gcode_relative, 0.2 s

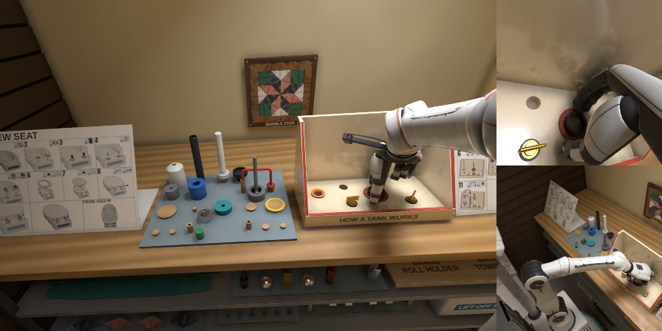R 557 -148 55, 0 1 -100, 86 -50 0, 68, tips 21 22 176, 34 110 178, 9 111 178, -14 59 84, -31 58 76. Base. Camera -14 215 531, 84 1 -54, -2 -100 -5

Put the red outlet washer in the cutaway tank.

G91 G1 X0.5 Y0.6 Z9.4 A0.0 B0.0 C0.0 S68.8
